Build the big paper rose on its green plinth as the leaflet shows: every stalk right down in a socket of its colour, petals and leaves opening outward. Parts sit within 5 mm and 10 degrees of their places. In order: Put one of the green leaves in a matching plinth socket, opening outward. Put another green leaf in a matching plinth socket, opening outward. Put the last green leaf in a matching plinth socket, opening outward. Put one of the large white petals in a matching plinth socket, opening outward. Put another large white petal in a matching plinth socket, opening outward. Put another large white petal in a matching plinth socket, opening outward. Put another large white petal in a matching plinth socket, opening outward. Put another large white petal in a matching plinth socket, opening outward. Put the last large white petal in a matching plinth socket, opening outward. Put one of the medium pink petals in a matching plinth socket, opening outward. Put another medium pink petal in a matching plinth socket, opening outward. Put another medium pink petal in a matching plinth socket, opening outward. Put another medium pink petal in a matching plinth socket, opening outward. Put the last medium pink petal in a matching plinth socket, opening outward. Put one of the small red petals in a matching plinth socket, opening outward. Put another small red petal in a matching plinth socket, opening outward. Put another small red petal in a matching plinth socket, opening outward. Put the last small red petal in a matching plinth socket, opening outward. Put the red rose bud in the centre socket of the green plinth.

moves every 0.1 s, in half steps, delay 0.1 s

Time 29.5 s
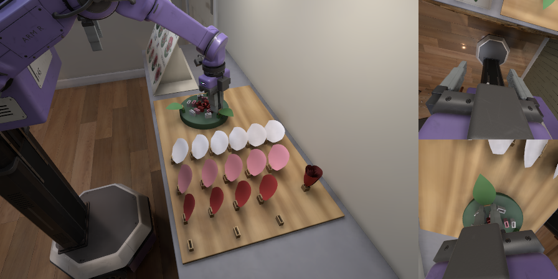C545 R507624412506600495430501429013e450523369 L412577439500600500530500405094e364500505

hold
hold
hold
hold
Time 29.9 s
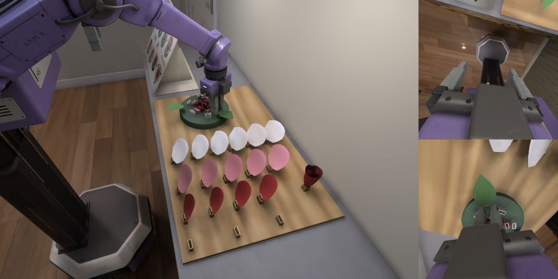C545 R507625412504600498430501429013e451524368 L411577439500600500530500405094e364500505

R500502500
R500500500500500502510
R500500500500500502508
hold
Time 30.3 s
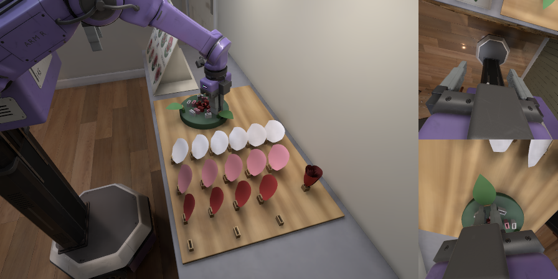C545 R507625412503600498430500429021e451524368 L412577439500600500530500405094e364500505

hold
R500498500
R496488503
R490476498500498500500
R469466468500480500500e486448464
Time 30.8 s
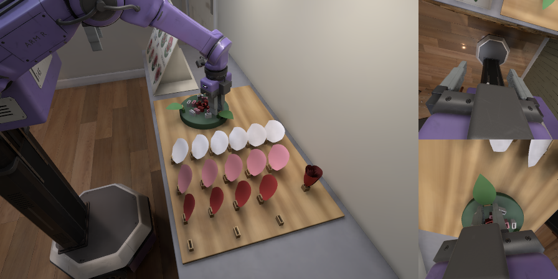C545 R506624412503600498430500429021e450523368 L412577439500600500530500405094e364500505

R443464432500458500500e479422432
R424468405500440500500e474412409
R415476394500434500500e468418400
R412484390498432500500e466432398
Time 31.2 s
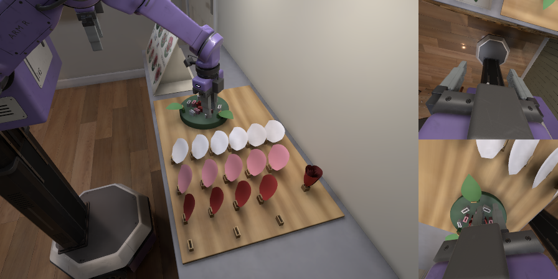C545 R497618401504600499449501414021e446509354 L412577439500600500530500405094e364500505

R412488392498432500500e463442394
R412496392498432500500e461454395
R412502392498432500500e461466395
R412518392498434500500
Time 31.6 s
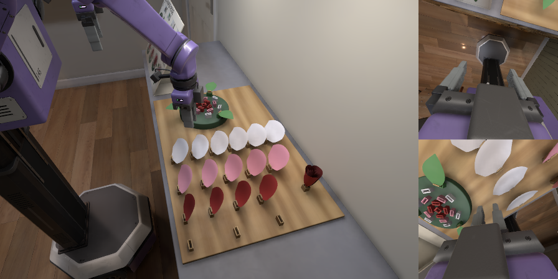C545 R482616382505600500487501401021e439500336 L412577439500600500530500405094e364500505

R417532400498436500500
R435550421498450500500
R457558448500466500500
R478546473
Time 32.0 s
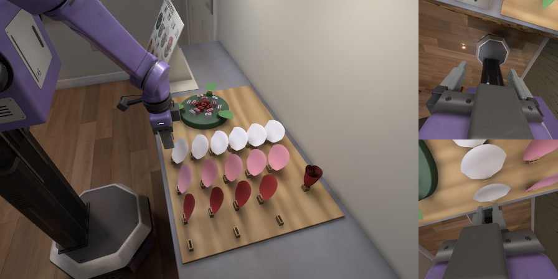C545 R469622366506600502522500402021e436500326 L411577439500600500530500405094e364500505

R490524489498494502500
hold
hold
R500500500500500500500
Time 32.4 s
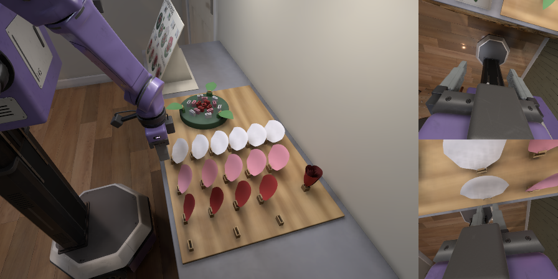C545 R467626364505600501526500404021e438501327 L412577439500600500530500405094e364500505

R502504500
R504518501
R508532501500500498497
R509532503e525518518
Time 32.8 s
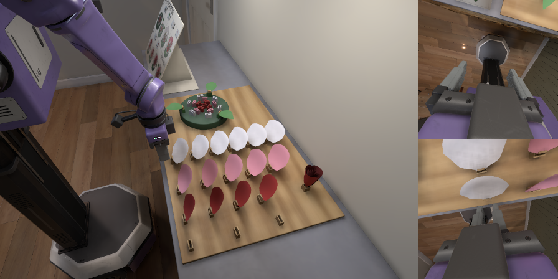C545 R468628364505600501526500404020e440502329 L412577439500600500530500405094e364500505

R510520502e518514509
Re508508499
hold
hold
